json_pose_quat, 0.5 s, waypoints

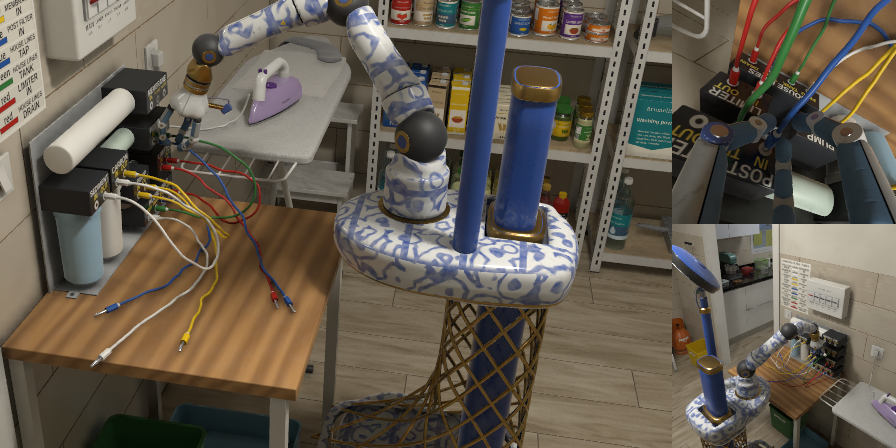R 644 -97 221, 35 -2 -94, 2 100 -2, 22, tips 0 -18 147, 15 9 147, -19 10 148. Base. Camera -39 1747 1075, 14 -87 -48, -98 -18 4
{"arm": {"position": [0.644, -0.097, 0.221], "rotation": [0.177, 0.011, 0.984, -0.010], "gripper": 0.022, "thumb": [0.000, -0.018, 0.147], "index": [0.015, 0.009, 0.147], "middle": [-0.019, 0.010, 0.148]}, "base": [0.000, 0.000, 0.000]}

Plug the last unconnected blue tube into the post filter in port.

{"arm": {"position": [0.635, -0.097, 0.219], "rotation": [0.321, -0.008, 0.947, -0.005], "gripper": 0.000, "thumb": [0.000, -0.002, 0.140], "index": [-0.004, -0.002, 0.135], "middle": [0.004, -0.002, 0.135]}}
